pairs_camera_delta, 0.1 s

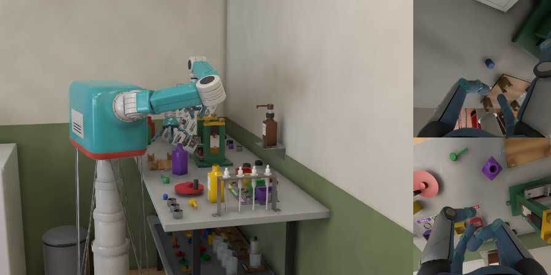R -43 -98 2281, -3 97 23, 73 -14 67, 31, tips 0 -21 123, -17 0 87, 0 23 123, -25 0 123. L -177 23 2697, 7 99 -11, 100 -7 -6, 126, tips 0 101 103, -7 0 111, 0 -99 106, -48 0 124. Base. Camera 646, 0 -98 -21

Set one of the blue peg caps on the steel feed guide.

R: position x=+17 y=-20 z=-56 rotation rx=-1.0 ry=+0.1 rz=-0.4 grip=+1 thumb thumb_x=+0 thumb_y=+0 thumb_z=+0 index index_x=+0 index_y=+0 index_z=+0 middle middle_x=+0 middle_y=+0 middle_z=+0 ring ring_x=+0 ring_y=+0 ring_z=+0 | L: position x=+13 y=+25 z=-4 rotation rx=-2.2 ry=-13.1 rz=+1.2 thumb thumb_x=+0 thumb_y=+0 thumb_z=+0 index index_x=+1 index_y=+0 index_z=+0 middle middle_x=+0 middle_y=+1 middle_z=+1 ring ring_x=+0 ring_y=+0 ring_z=+0 | base forward=+0 left=+0 turn_left=+0.0
